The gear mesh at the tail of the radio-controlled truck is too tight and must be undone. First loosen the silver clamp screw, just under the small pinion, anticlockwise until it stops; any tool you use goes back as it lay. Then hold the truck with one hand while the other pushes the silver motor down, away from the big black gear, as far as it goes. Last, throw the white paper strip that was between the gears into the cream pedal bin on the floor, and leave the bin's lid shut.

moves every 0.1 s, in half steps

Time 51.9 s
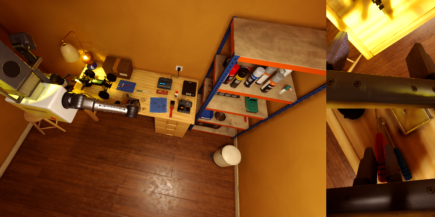C564 R421860445440568543551491585016e451764375 L265835479526595517557499418094e182755461

R523524470508470503500 L423514517499500513500
R517536478505478502500 L429512516498500511500
R510550486503486503500 L437510513499500509500
R503554492503492501500 L444510511499500509500
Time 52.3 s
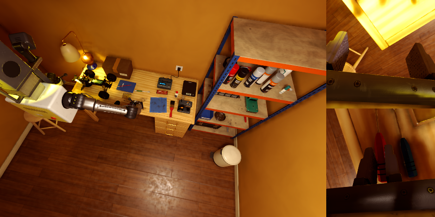C564 R424868441433565536539489592016e448771376 L251838482519597516557502418094e175751455

R501548497 L454508509499500509500
R502536499 L467508508e491488493
R500526500500500500523 L474506506500500504500
R500514500 L484502504
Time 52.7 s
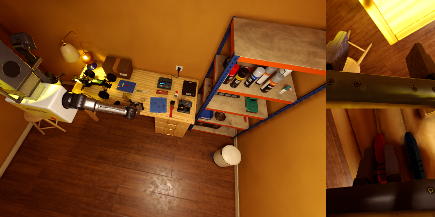C564 R424874441433565536538488592016e445778378 L244839483515598515556504417094e173749453

hold
L500500500
hold
hold
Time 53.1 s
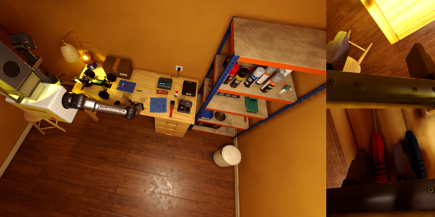C564 R424875441433565536538488592039e444778378 L244839483515598515556504418094e173749453

hold
hold
hold
hold
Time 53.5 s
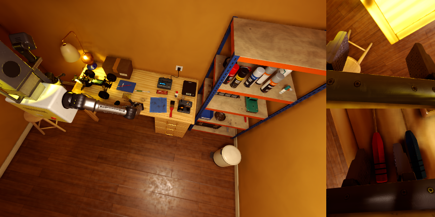C564 R424875441433565536538488592039e444778378 L244839483515598515556504418094e173749453

hold
hold
R504474499 L504498505500498500472
R506448498 L509496512500494500500
R505422502499500498500 L513494518500490500500
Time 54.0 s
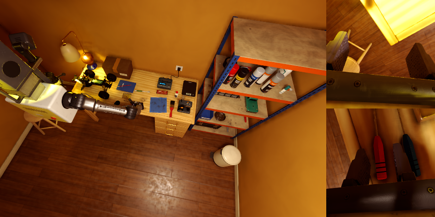C564 R425868441433565536538488592039e447774377 L245838485515598515559504419094e173749454

R491412510497500499540 L514494520501488502500
R462414525497498499540 L515492522503486501500
R438424541497496497540 L518492525503484501500
R424432548497496497540 L519490527503482501500
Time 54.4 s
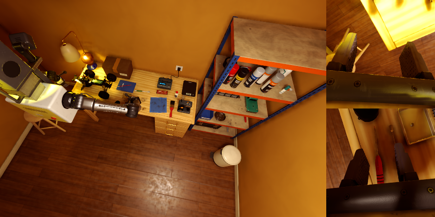C564 R416851447434567533536490593048e452761375 L248837490512598518567505426066e176750457

R423434551497496497540 L522490530500482500500
R424434548497496497540 L522490530500482500500
R423434551497496497533e504482533 L523490532503482501500
R422436549497496497500e502486540 L522488530503482501500
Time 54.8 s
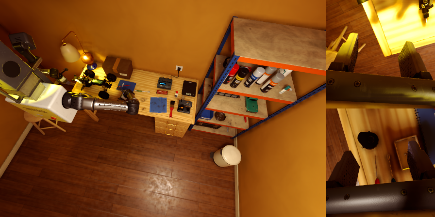C564 R401838457435570530533491594084e453757380 L253835496509598520576506435066e180751461

R422436549496496495500 L522488530503480501500
R422436549496496495500 L522490530501480502500
R421434551497496497500 L522490530502482499500
R421438551495496498500 L523490532502482499500
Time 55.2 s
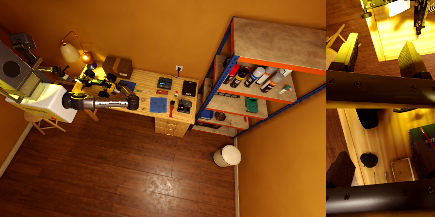C564 R385825467436573526530492595094e452756390 L257833502506597522584507446066e185752466

R419444550495496498500 L522490530503480501500e526496524
R416458554496496495500 L523488532503480501500
R411470558496496495500 L523488532502482499500
R407488559496496495500 L521490528500482500500
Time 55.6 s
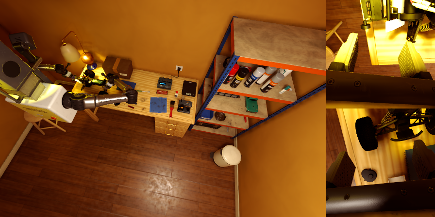C564 R367817478438575522527494596094e448759405 L262831508503597524590508458066e191752470

R406502562496496495500e449524601 L521490528501480502500
R405512560496496495500 L522490530501480502500
R407514559496496495500 L522490530503482501500
R407518559496496495500 L522492530502482499500
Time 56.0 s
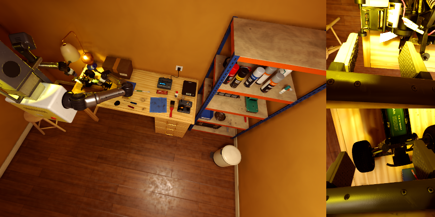C564 R348819490440578518524496597094e436765426 L266829514498597525595509471066e197752474

R407518559496496495500 L520494531502484499500
R407516559496496495500 L518504531503486501500
R407516559496496495500 L516514530501488502500
R411526558496496495500 L513524527500492500500
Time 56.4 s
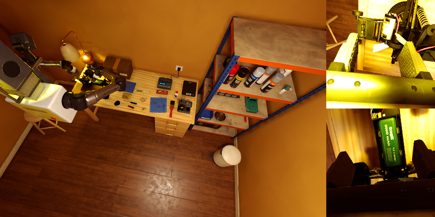C564 R328823503443581513521499598094e418769442 L270830521495597525598510481066e203754478

R417538551496496495500 L509526524
R434564536 L505526518
R454586520 L504524516
R473592508500500500500 L503524514
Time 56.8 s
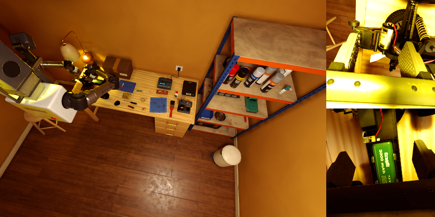C564 R316837509444582511519500598094e401776450 L271835525496597525598509481066e207757479

R482584503 L504522511
R490570502 L504516511e515502507
R492558501 L504514509
R494542502 L501510508
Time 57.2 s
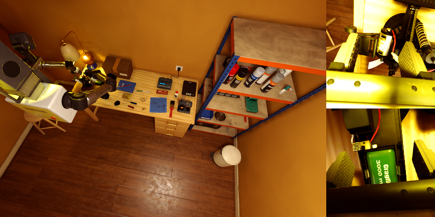C564 R313850510444582511519500598094e392784449 L272839527496597525598509481066e209758480

R496530501 L502510506
R498516501 L501504504
hold
hold
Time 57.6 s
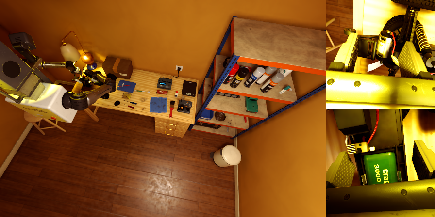C564 R313853510444582511519500598094e390786449 L272840528496597525598509481066e210759480

R502500499500500500460 L500500500
R502500499500500500460
R500500500500500500460
R500500500500500500460
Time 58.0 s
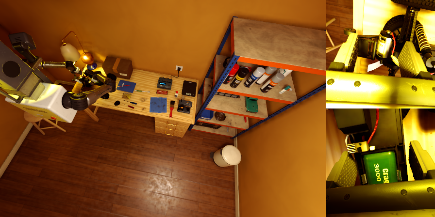C564 R313853510444582511519500598079e390786449 L272840528496597525598509481066e210759480

R500500500500500500460
R501500502502500499460
R501500502500500500490
R501500502500500500490
R501500502500500500490
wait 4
L501522508
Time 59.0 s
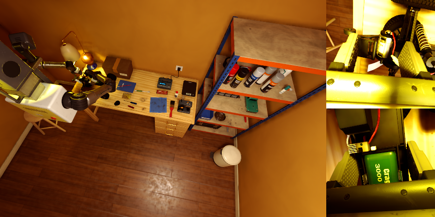C564 R313853510444582511519500598076e390786449 L272840528496597525598509481066e210759480

L502542516
L504552516
L502546512
L501536508
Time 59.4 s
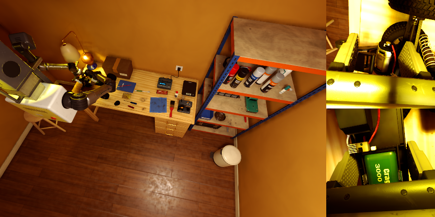C564 R313853510444582511519500598076e390786449 L272850530496597525598509481066e215764480

L501526504
L499518503
L496514501
L494506502
